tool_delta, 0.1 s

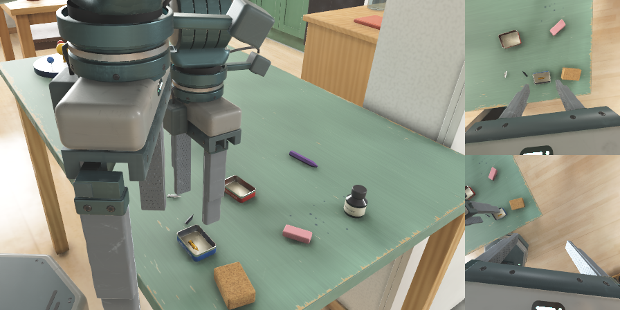R -69 264 264, 0 100 0, 0 0 -100, 128. L -37 376 477, -2 100 -1, 58 0 -82, 70. Camera 471, 2 53 85, 100 -4 0

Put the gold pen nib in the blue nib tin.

R500500500500500500500 L500500488500500500500
